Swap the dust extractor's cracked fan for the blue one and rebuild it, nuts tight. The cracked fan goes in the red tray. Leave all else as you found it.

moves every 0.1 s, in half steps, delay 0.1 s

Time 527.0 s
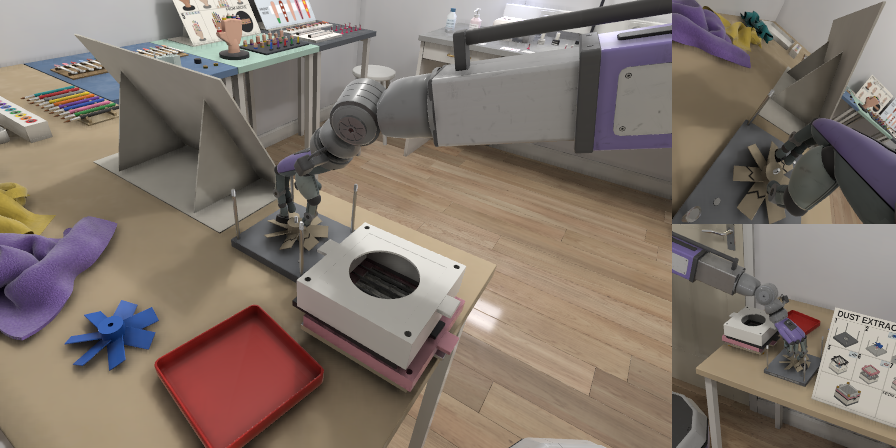C535 R487597396500600498442502582031t515524622i524571623m506570623r492532578l482532571e527540365

R501498502503604498500
R501498502503606498500
R500496500502606499500
R500496500502606499500
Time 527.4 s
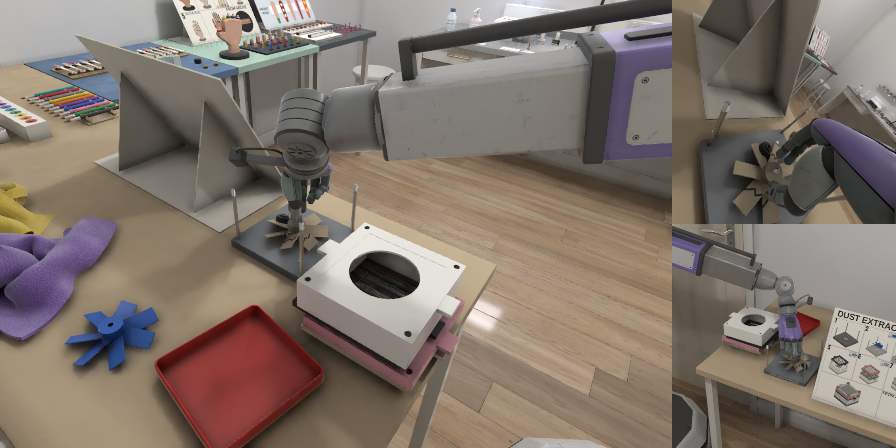C535 R487597397499600499506501600031t515524622i524571623m506570623r492532578l482532571e513540361

R500498500501606497500
R500500500500606496500
R501500502499606498500
R501498502499588498500
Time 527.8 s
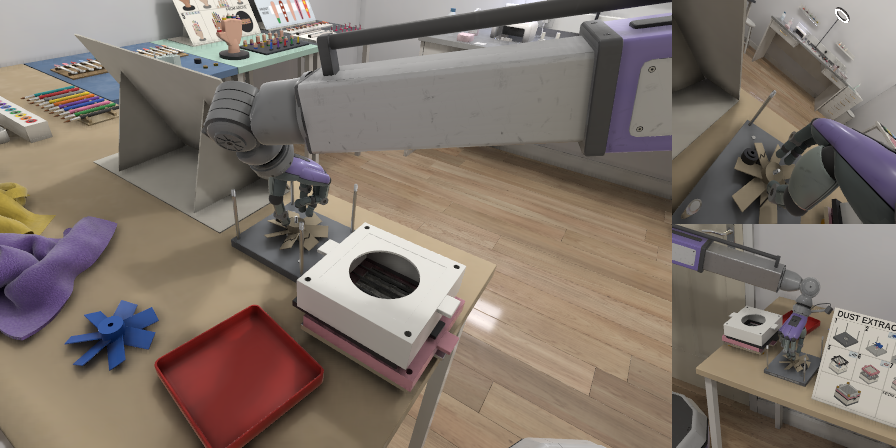C535 R487597396499600500574501567031t515524622i524571623m506570623r492532578l482532571e493541367

R503496501498546497500
hold
R503498501
R502498499500500500500
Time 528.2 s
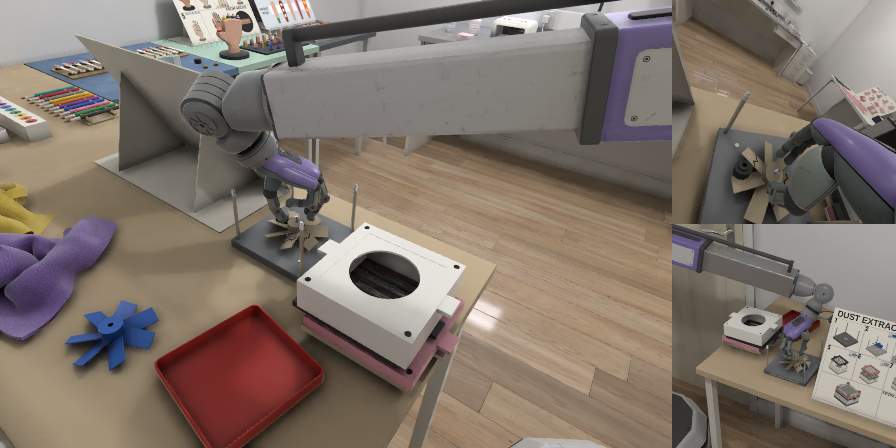C535 R487597396500600500594500533031t515524622i524571623m506570623r492532578l482532571e485542375

hold
R503498501
Rt500503500i500498500m500497500
Rt500505500i500496500m500495500
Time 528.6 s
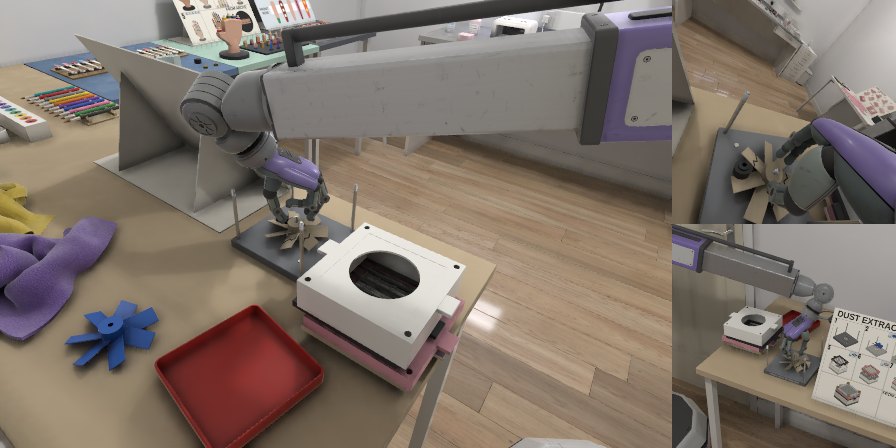C535 R487597396500600500594500533031t515524622i524571623m506570623r492532578l482532571e485542375

Rt500505500i500496500m500495500
Rt500505500i500496500m500495500
Rt500504500i500496500m500495500
Rt500504500i500496500m500495500
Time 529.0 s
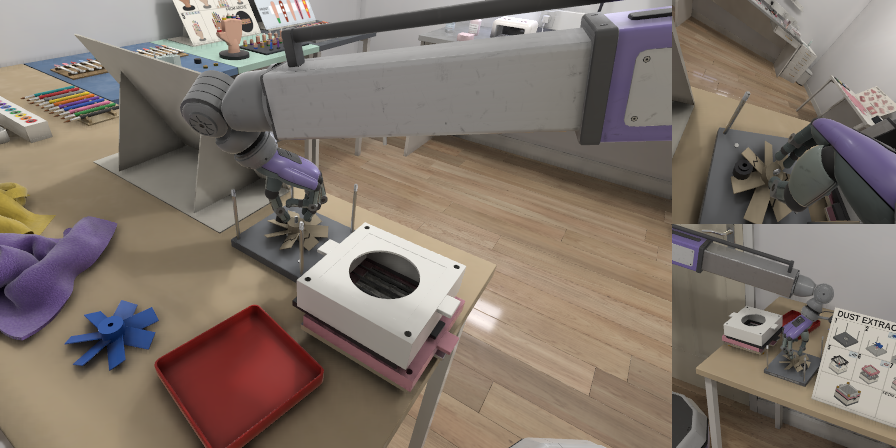C535 R487597396500600500594500533020t515530622i524566623m506564623r492532578l482532571e485542375

Rt500504500i500495500m500495500
Rt500504500i500495499m500495500
Rt500504500i500496499m500495500
Rt500504500i500497499m500495500
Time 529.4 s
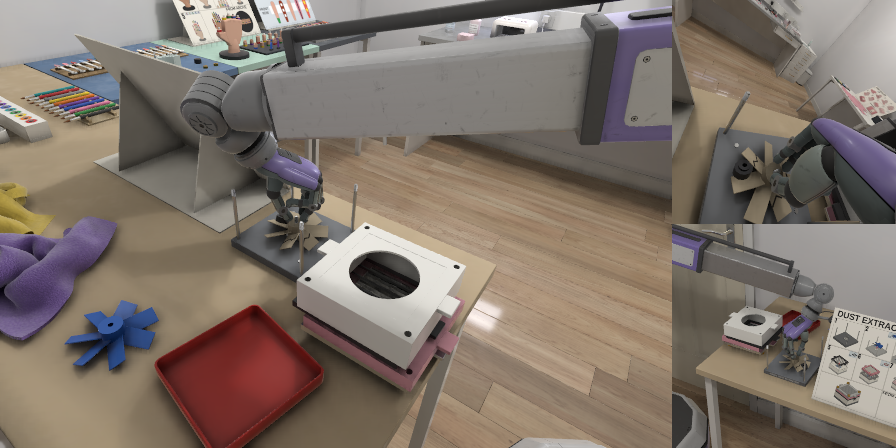C535 R487597396500600500594500533008t515536622i524559622m506557623r492532578l482532571e485542375

Rt500504500i500499500m500495500
Rt500504500i500501500m500496500
Rt500505500m500497500
Rt499500500i500500501
